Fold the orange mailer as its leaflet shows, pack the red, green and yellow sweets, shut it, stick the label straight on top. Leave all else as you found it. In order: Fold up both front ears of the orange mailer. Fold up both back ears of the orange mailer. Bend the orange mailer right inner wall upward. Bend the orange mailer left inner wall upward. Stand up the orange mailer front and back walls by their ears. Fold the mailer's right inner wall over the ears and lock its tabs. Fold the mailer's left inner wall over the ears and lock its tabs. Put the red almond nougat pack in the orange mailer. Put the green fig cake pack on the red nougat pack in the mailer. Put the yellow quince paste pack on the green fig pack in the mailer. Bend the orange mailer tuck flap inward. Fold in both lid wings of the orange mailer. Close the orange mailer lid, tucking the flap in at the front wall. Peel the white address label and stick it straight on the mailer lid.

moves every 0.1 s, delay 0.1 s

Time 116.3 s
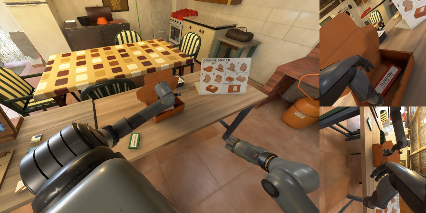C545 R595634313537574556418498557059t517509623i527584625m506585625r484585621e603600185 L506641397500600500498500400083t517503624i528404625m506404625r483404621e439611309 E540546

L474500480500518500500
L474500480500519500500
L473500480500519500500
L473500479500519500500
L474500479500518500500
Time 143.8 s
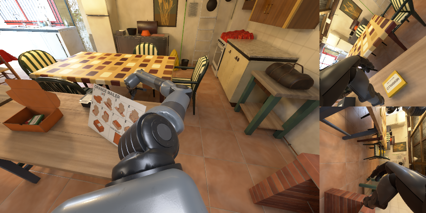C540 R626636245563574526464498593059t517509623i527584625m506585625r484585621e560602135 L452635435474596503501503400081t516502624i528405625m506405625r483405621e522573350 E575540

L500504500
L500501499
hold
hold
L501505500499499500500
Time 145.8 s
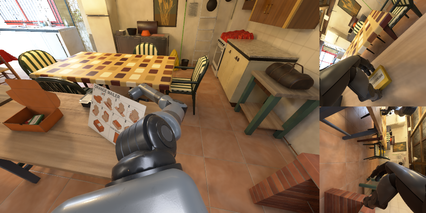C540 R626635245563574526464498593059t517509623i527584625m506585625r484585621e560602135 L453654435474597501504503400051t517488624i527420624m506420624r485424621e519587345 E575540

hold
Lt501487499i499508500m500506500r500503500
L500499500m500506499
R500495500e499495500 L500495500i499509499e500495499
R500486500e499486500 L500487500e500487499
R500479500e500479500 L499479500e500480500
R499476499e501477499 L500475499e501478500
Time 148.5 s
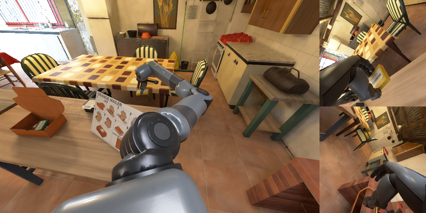C540 R631632214542590513515479597059t517509623i527584625m506585625r484585621e546596121 L477613430474596504496503400048t517486623i527420625m506423624r485427621e544570337 E575540

R507496468505514511500 L549475490500505499500
R507496467504515511500e488497493 L549475490499505500500
R507496467504515511500 L549474490499505500500
R508496468504515511500 L548474491500505500500e521487475
R508496468504514510500 L549474491500505500500
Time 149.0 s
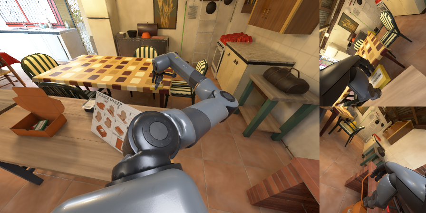C540 R635630197526596512546477586059t517509623i527584625m506585625r484585621e540593117 L503598425474596507486503401048t517486623i527420625m506423624r485427621e557564324 E575540

R507496469504514510500 L549474490500505499500
R505497474503512508500 L549475490500505499500
R503497482503508506500 L548475490500505500500
R502498490501504503500 L545477491500505500500
R501500496500502501500 L540479492500504500500e508490484
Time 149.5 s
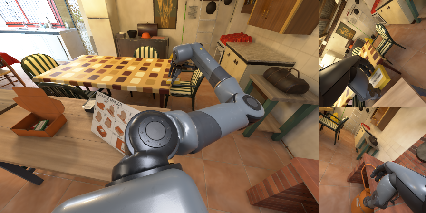C540 R637628183514598515565479573059t517509623i527584625m506585625r484585621e537591115 L530585419475596510477504403048t517486623i527420625m506423624r485427621e564560313 E575540

L528485495500503500500
L516491497
L506496499
hold
hold
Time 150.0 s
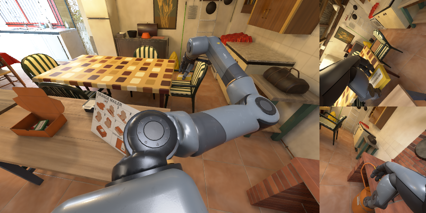C540 R637628183514598515566480572059t517509623i527584625m506585625r484585621e537591115 L541579417475596511474504404048t517486623i527420625m506423624r485427621e565558309 E575540

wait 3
R500499500
hold
R500499500
hold
hold
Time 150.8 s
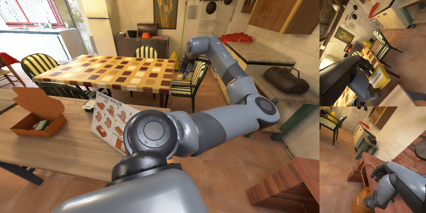C540 R637628183514598515566480572059t517509623i527584625m506585625r484585621e537591115 L541579417476596511474504404048t517486623i527420625m506423624r485427621e565558309 E575540

hold
L498498501
L495496504e497503507
L491493507500499500500e494507513
L487490509499498500500e491510518
L486485512500498499500e489509521
L486481513t503488499i499510499e486508525
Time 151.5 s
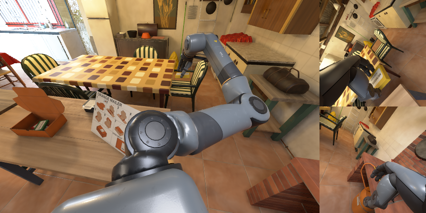C540 R637628183514598515566480572059t517509623i527584625m506585625r484585621e537591115 L536576420475596509475503403048t517486623i527420625m506423624r485427621e561561317 E575540

L488475513e483506528
L492469512500503500500e480504530
L498464509500507500500e479503528
L506462505500510500500e478498528
L515462501500513499500e479497524
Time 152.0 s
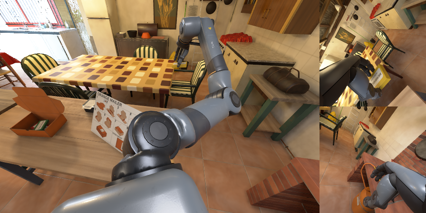C540 R637628183514598515566480572059t517509623i527584625m506585625r484585621e537591115 L532559427476596511470503405048t518486623i527420625m506423624r485427621e551563332 E575540

L524465495500516499500e481498520
L532470490500518499500t500488499m500501500e482501517
L538477485500520499500e485503513
L542484481500522499500e488506509
L545490476500524499500e490511505
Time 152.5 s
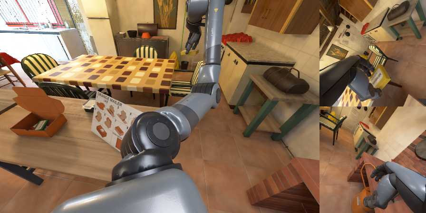C540 R637628183514598515566480572059t517509623i527584625m506585625r484585621e537591115 L548544422481597518441503419048t517486624i527420625m506423624r485427621e542564340 E575540

L549497471500525499500e490513505
L549505468500525499500e488519504
L547512466500525498500e485524504
L546518463499525498500e484525503
L548526456499527499500e482527502
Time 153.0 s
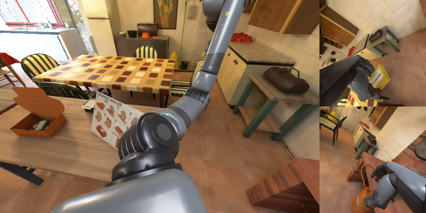C540 R637628183514598515566480572059t517509623i527584625m506585625r484585621e537591115 L573545407490596525412503453048t517486624i527420625m506423624r485427621e535574343 E575540

L551538443499531499500e480536497
L550553429499535499500e477545491
L542560423499535498500e473547488
L529559427499531498500e468542488
L516557432498526499500e465535489
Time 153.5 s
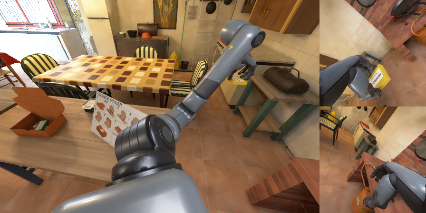C540 R637628183513598515566480572059t517509623i527584625m506585625r484585621e537591115 L598571373505596527401502510048t517486624i527420625m506423624r485427621e520595339 E575540

R499499500 L506553438498523499500e464530490
L499549443498520498500e464526490
L494544447498517498500e465521490
L491539453499515499500e467516491
L488534458499513499500e470512492
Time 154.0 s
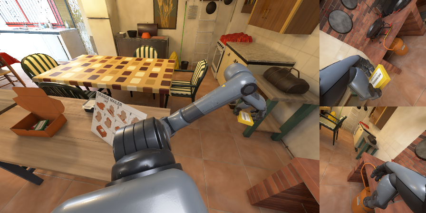C540 R637628183514598515566480572059t517509623i527584625m506585625r484585621e537591115 L599599342514597522411503546048t517486624i527420625m506423624r485427621e502608334 E575540

L487529464499511499500e473510492
L487523470499509499500e477507493
L488519476500508500500e481504495
L490515482500506500500e485502496
L493510487499504500500e489502497
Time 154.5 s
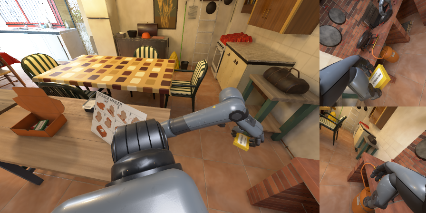C540 R637628183514598515566480572059t517509623i527584625m506585625r484585621e537591115 L593613325518596519421503561048t517486624i527420625m506423624r485427621e489611331 E575540

L496506492e494501498
L498502497
hold
hold
hold
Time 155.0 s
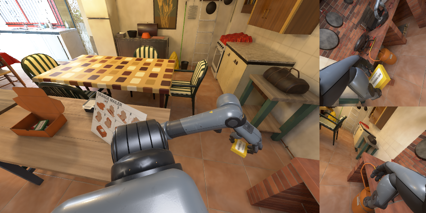C540 R637628183514598515566480572059t517509623i527584625m506585625r484585621e537591115 L591616323519597518423503563048t517486624i527420625m506423624r485427621e487612331 E575540

B497500497
B489500491
L499499499 B479500482
B470501473
R495498497 L496497497 B461501466
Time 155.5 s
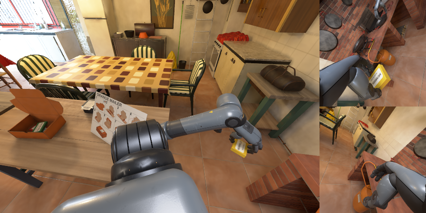C540 R637628183513598515566480572059t517509623i527584625m506585625r484585621e536591115 L591616322519597517423503563048t517486624i527420625m506423624r485427621e487612330 E575540

L498498498 B453502460
B446502456
L499499500 B441503451
B437503448
L498499500500501500500 B433504445
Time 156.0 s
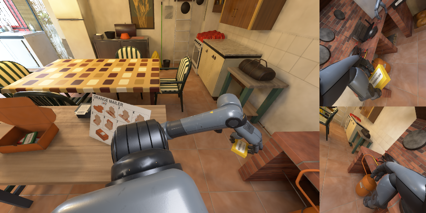C540 R637628183513598515566480572059t517509623i527584625m506585625r484585621e536591115 L591616322519597518423503563048t517486624i527420625m506423624r485427621e487612331 E575540

R499499499 L499499500 B432504444
B431504445
B433504447
B436503449
L500500501 B440503452
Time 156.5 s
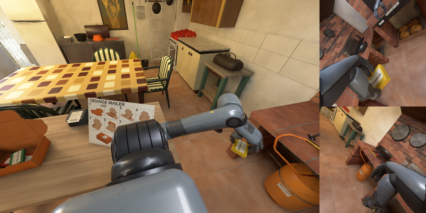C540 R637628183514598515566480572059t517509623i527584625m506585625r484585621e537591115 L592615322519597518423503564048t517486624i527420625m506423624r485427621e488612331 E575540

B445503456
B452502460
R501500501 B460502468
L501501502 B469501476
R502501503 B478501483
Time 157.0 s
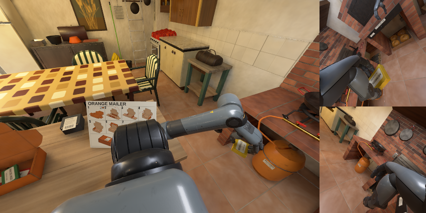C540 R637628183514598515566479572059t517509623i527584625m506585625r484585621e540591116 L592615322519597518423503564048t517486624i527420625m506423624r485427621e489612332 E575540

R503501503 B487501491
L502501502 B494501497
B495501503
B490501509
B481500516
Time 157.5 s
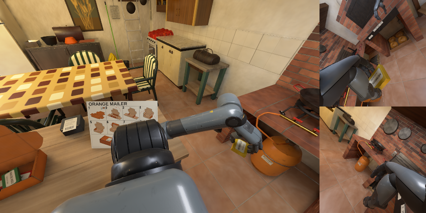C540 R637628183513598515566480572059t517509623i527584625m506585625r484585621e536591115 L591616323518597517423503564048t517486624i527420625m506423624r485427621e486612331 E575540

B474500524
R496497500 L494497499500499499500 B467500531
B461499537
R499500501 L499500500 B456498543
B451498548
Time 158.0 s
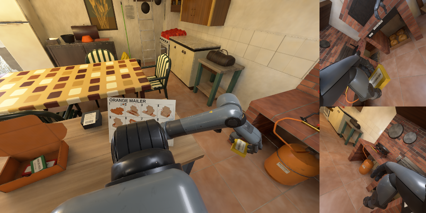C540 R637628183513598515566480572059t517509623i527584625m506585625r484585621e537591115 L591616323519597518423503563048t517486624i527420625m506423624r485427621e487612331 E575540

B446497550
B440497554
R499499499500499500500 B436496557
L498498500 B434496558
B432495560
